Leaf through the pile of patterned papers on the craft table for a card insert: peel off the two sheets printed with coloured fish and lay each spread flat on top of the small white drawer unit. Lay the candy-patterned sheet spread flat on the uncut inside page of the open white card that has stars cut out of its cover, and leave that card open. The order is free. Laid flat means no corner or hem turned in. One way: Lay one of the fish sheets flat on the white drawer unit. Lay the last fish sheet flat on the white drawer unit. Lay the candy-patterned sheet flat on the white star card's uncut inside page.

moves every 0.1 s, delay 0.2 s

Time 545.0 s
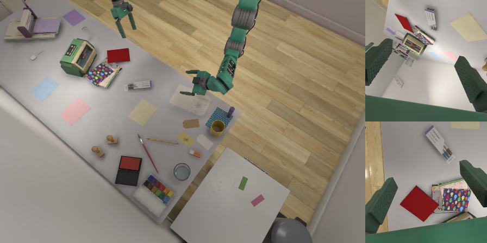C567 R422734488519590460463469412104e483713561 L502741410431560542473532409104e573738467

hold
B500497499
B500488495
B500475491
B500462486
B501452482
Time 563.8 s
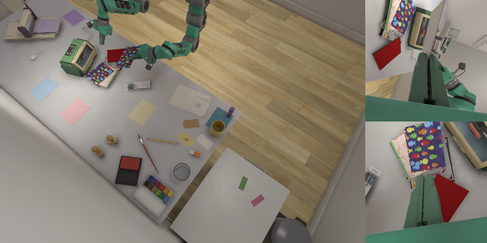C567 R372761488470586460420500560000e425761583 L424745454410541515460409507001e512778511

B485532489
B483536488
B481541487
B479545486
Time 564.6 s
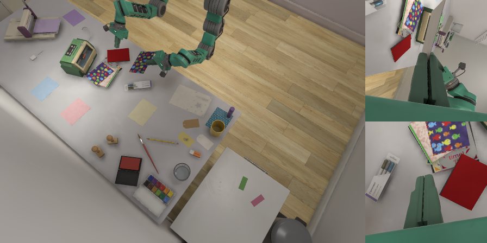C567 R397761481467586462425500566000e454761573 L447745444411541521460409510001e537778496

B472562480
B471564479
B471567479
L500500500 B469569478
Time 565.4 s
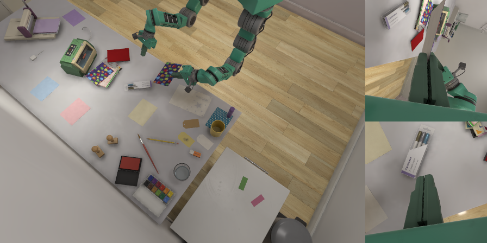C567 R442761465463586467434500575000e513761547 L486745422415541532462409514001e584778460

B468572477
B468571477
B468570477
B469569478
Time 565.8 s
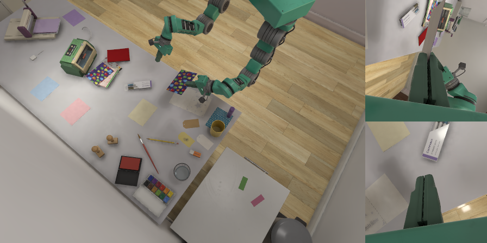C567 R462761455461586469438500578000e534761536 L504745410417541537463409517001e601778445

B470567479
B471566479
B471564479
B473561480
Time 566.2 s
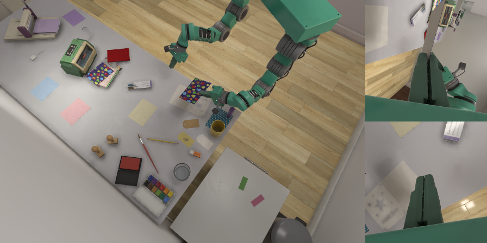C567 R482761444459586471443500582000e560761519 L521745396419541542464409519001e621778425

B474558481
B476554483
B477550484
B478548485
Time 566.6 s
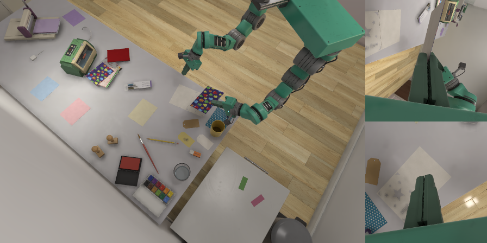C567 R500761432457586474448500585000e582761503 L536745382422541547465409521001e638778405

B480544486
B482540487
B484535488
B486530490
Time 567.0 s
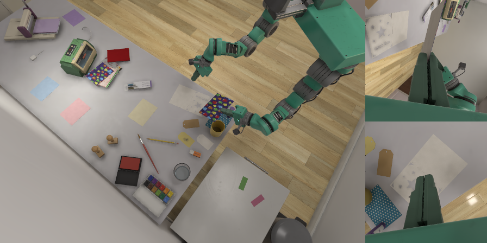C567 R514761423456586475452500587000e599761490 L547745371424541550466409523001e650778389

B488525492
B490520494
B493516495
B495511496
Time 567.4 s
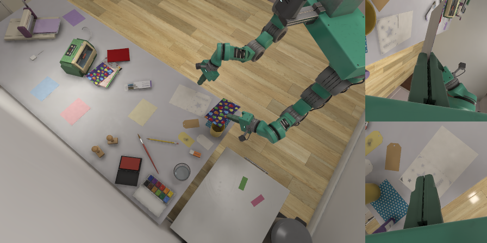C567 R522761416455586477454500589000e611761479 L554745364425541552466409524001e659778377

B497506498
hold
hold
hold
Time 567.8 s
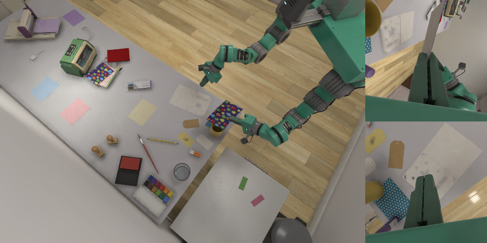C567 R524761415455586477455500589000e614761477 L556745362426541553467409524001e660778374

hold
hold
L498501485500494500500
L495502469500489500500
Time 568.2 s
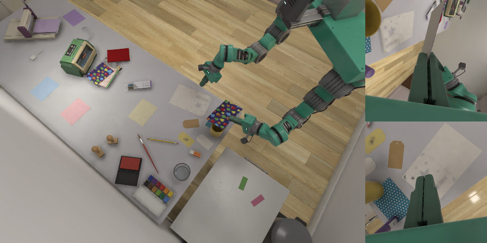C567 R524761415455586477455500589000e614761477 L556745362426541553467409524001e660778375

L493504455500484500500
L492504450500481500500
L493504447500480500500
L495504446500479500500
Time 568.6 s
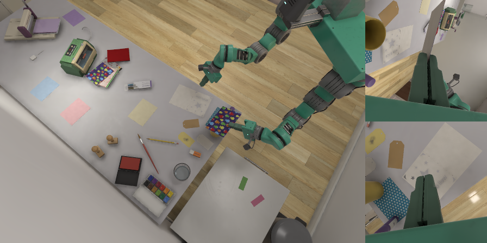C567 R524761415455586477455500589000e614761477 L554746350419541542464409519001e661778374

L497504446500480500500
L499504445500479500500
L501504445499480500500
L503505445499480500500
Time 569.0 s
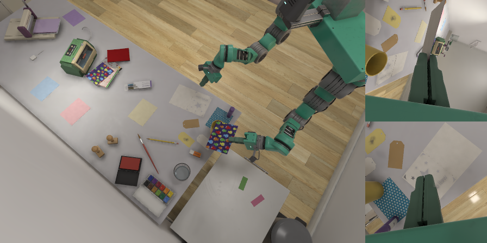C567 R524761415455586477455500589000e614761477 L553748328410541517460409507001e661778372

L506505445500480500500
L509507445500479500500
L511515445500479500500
L511527448500480500500
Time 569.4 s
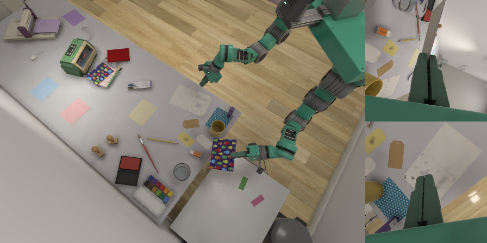C567 R524761415455586477455500589000e614761477 L555749307409541494459409497001e662778370

L510542454500483500500
L509551463500486501500
L507559472500489500500
L506562480500491500500
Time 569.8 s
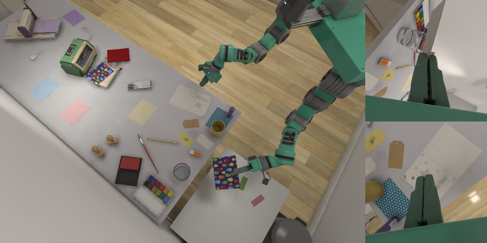C567 R524761415455586477455500589000e614761477 L558760291412541476460409489001e664779371

L504564486500493500500
L504566489500495500500
L503565490500496500500
L504565490500496500500
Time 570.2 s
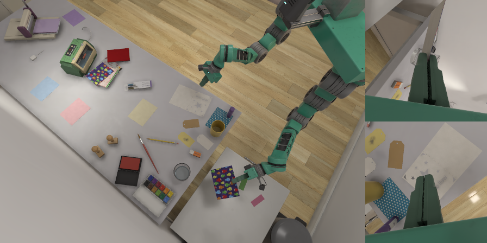C567 R524761415455586477455500589000e614761477 L560786283415541466462409485001e669782378

L503563490500496500500
L503563491500496500500
L503560491500496500500
L503556492500496500500
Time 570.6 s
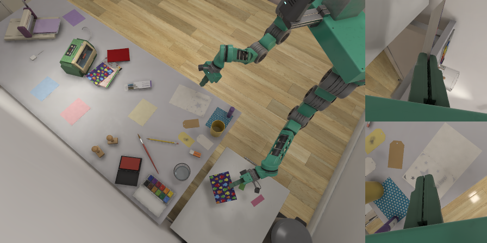C567 R524761415455586477455500589000e614761477 L562807280417541462463409483001e670783380

L503548493500497500500
L502541494500497500500
L501531495
L501525497
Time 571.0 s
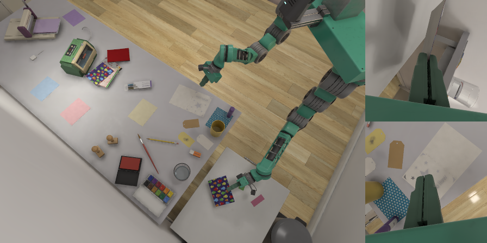C567 R524761415455586477455500589000e614761477 L563827277418540459464409482001e669783378

L501514498
hold
hold
hold
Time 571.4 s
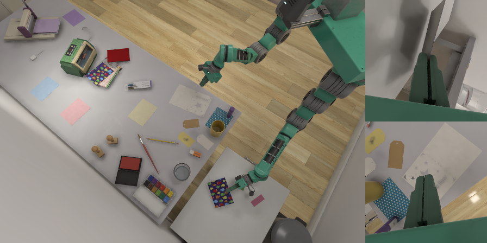C567 R524761415455586477455500589000e614761477 L563835275419540458464409482001e668783376

hold
hold
hold
L499500501
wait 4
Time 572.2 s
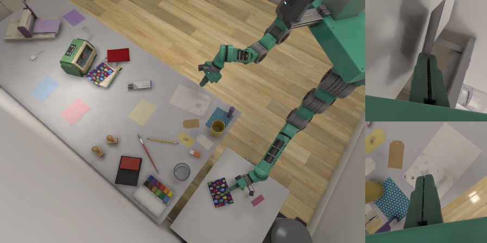C567 R524761415455586477455500589000e614761477 L563835276419541458464409482001e668783376

L500499499501499500540
L500500500501499500540
L500500500500500500540
L500501500500500500540
L500500500500500500540
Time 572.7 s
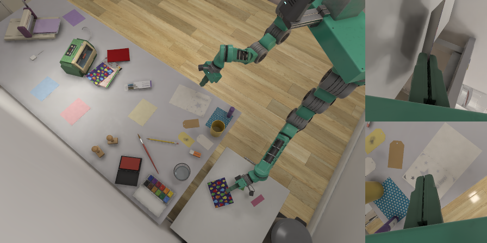C567 R524761415455586477455500589000e614761477 L563835275419541457464409481002e667783376

L500499500500500500539
hold
hold
hold
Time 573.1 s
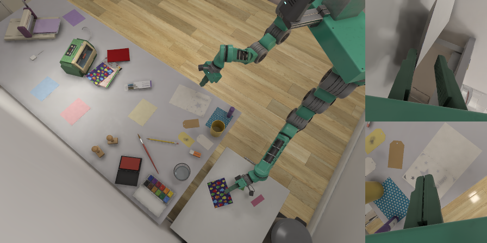C567 R524761415455586477455500589000e614761477 L563835276419541457464409481033e668783376

hold
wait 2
L500502500
L500505500
L500507500
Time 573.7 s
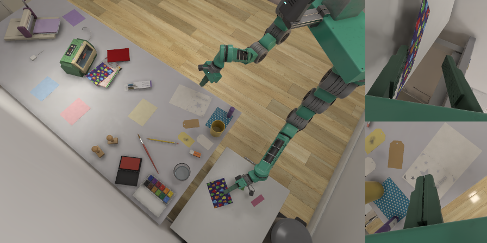C567 R524761415455586477455500589000e614761477 L563835276419541457464409481055e668783376

L500507500
L500507500
L500506500
L498505500502500496500
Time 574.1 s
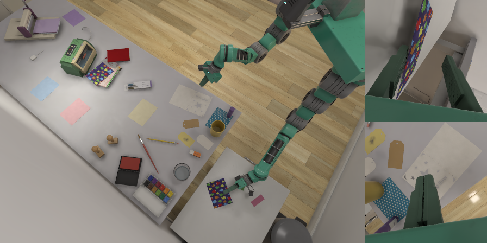C567 R524761415455586477455500589000e614761477 L563838276419541457464409481055e667783375

L496504499505500490500
L496505498508500484500
L498506498510500481500
L506505502509499482500
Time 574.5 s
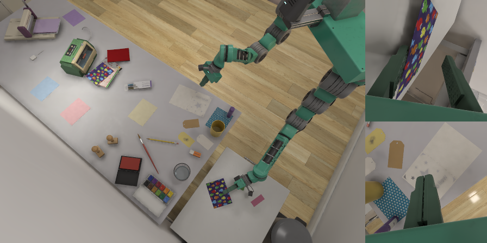C567 R524761415455586477455500589000e614761477 L562839276421546459459411479055e666782374

L518503508508499486500
L525491513505500492500
L526472514501501498500
L518452513499502502500
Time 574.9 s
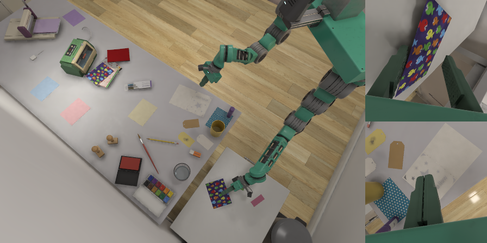C567 R524761415455586477455500589000e614761477 L564841276434566465441425469055e663781371

L510441512498503504500
L501436512498506505500
L495435512498507506500e503501503
Re499501499 L491435512499508506500e499502498
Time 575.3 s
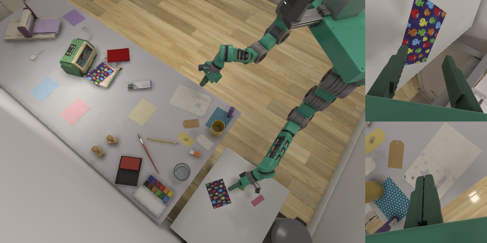C567 R524761415455587477455500589000e614761477 L572827281434567466440426470055e670782379

L490434512499509506500
L490433511499509506500
L490433511498509506500
L490435512498509505500
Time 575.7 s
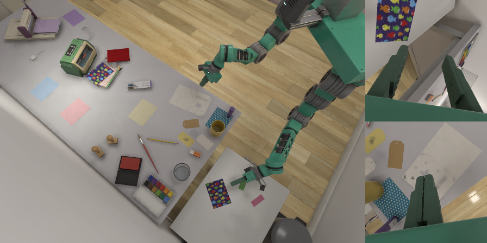C567 R524761415455586477455500589000e613761477 L569800287425561473443420478055e670782378

L490434513498509505500
L491436512499508505500
L492439511499508505500
L493443510499508505500
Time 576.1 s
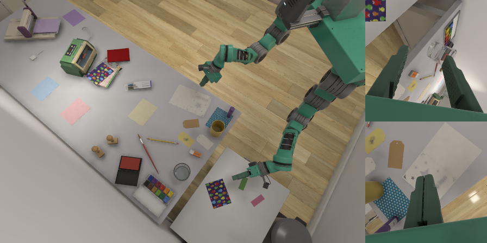C567 R524761415455586477455500589000e613761477 L566775291419555480447416486055e666780373

L493448510499507505500
L495462507499505503500
L497480504
hold
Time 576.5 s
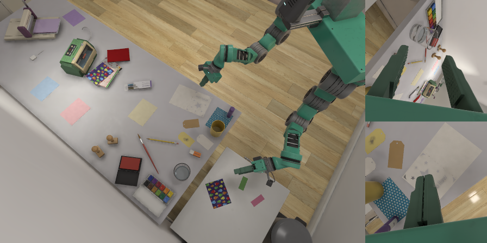C567 R524761415455586477455500589000e613761477 L563756294415550486451413492055e662777368

hold
hold
L500500500
hold
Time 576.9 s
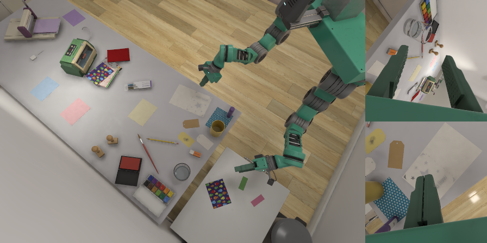C567 R524761415455586477455500589000e613761477 L562751295414549488451413493055e661776366

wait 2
L500500499 B501499500
B502495501
B504491503
L500501501 B507485505
B509481506
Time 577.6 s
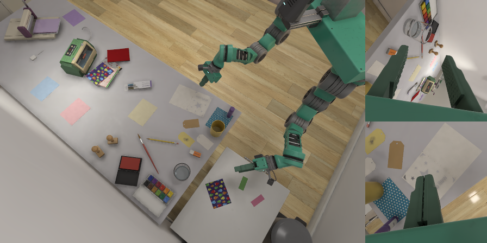C567 R523761415455586477454500589000e612761478 L562751296414549487451413493055e660776367

B512476508
B514471510
B516466511
L499500501 B518462512
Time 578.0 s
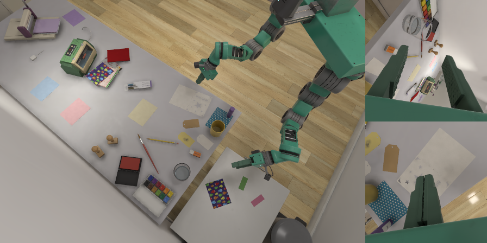C567 R518761420456586476453500588000e607761483 L559751301414549486452413492055e656776372

B520458513
B523454515
B525450516
B526447518
